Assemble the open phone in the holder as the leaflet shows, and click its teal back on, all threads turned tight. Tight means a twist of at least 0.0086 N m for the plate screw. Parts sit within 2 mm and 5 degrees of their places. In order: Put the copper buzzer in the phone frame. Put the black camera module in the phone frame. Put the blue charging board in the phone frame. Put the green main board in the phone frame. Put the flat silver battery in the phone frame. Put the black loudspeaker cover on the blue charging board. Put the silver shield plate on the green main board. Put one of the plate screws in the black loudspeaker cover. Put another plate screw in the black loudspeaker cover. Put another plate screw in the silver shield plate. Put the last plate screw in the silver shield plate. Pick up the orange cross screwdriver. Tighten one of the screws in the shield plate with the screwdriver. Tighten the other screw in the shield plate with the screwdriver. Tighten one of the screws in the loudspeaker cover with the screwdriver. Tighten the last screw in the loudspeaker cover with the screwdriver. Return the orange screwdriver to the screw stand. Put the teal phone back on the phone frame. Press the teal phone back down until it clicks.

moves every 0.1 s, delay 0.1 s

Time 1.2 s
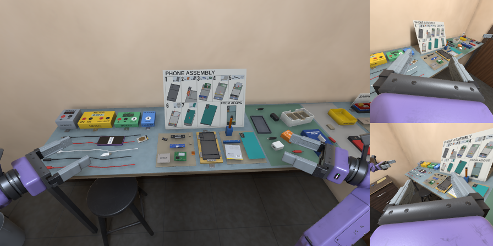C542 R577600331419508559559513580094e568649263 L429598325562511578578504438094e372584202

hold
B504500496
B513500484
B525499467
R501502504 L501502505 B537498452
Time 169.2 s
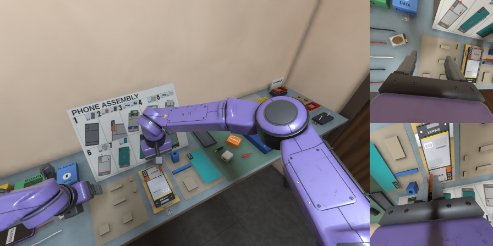C542 R479644344500600500408500462011e552563314 L426640312491587548589485544069e380549234

R498503500500569500500e498499499
R498503500500571500500
R499502501500572500500
R499502501500572500500
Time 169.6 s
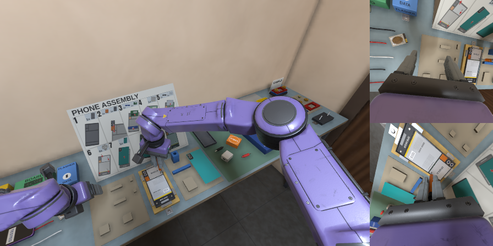C542 R478644344501600500407501536011e552563314 L425640312491587548589485544069e380549234

R499502501500572501500
R499502502501572500500
R500502502501572500500
R500502502500572500500
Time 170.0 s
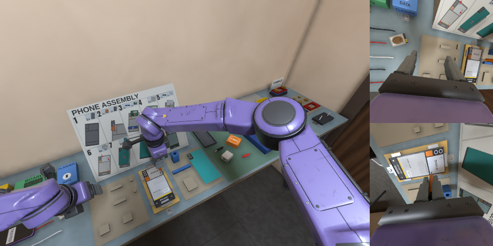C542 R478644345500600500461500592011e551563314 L425640312491587548589485544069e380549234

R500503502500572500500
R501503502500573500500
R501503502501573500500
R502502501501573500500
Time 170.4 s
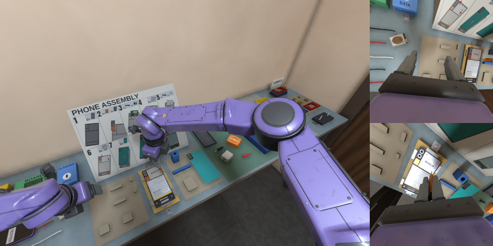C542 R478644345500600500540500592011e551564314 L425640312491587548589485544069e380549234

R502502501500572500500
R502502501500572500500e500499500
R502502501500572500500
R502503500500572499500
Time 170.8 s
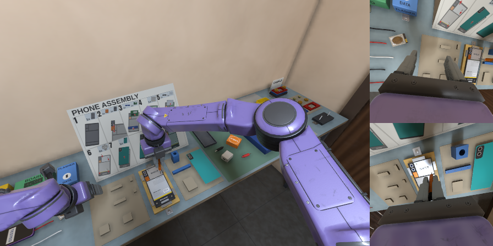C542 R478644345500600500594500534011e552564314 L425640312491587548589485544069e380549234

R502503500500572499500
R502503500500572500500
R502503499500573500500
R502502499500573500500
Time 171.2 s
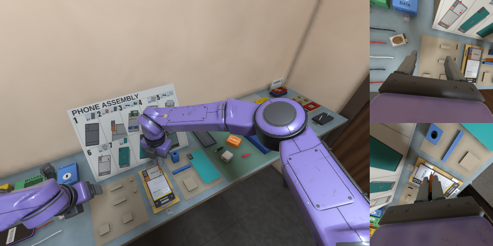C542 R479644346500600501584500446011e553564315 L425640312491587548589485544069e380549234

R502502499499572500500
R501502499499572500500
R501502498499572500500
R501502498500572500500e500499500
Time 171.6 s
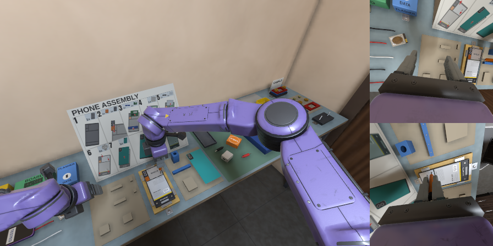C542 R479644345500600500529500404011e553565315 L426640312491587548589485544069e380549234

R500503498500569500500
R500503499500550500500
hold
R500502500499511500500
